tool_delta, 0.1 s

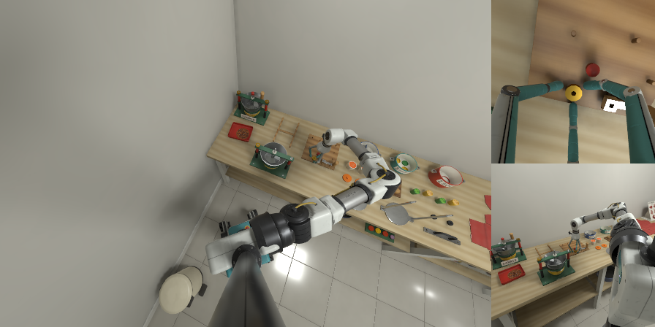R 488 1070 508, 0 100 0, 78 0 -63, 40, tips 0 -26 199, 23 14 199, -23 13 199. Camera 1892, -1 92 40, 100 1 0

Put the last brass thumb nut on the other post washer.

R500500500500500500487t500511500i491494500m510494500
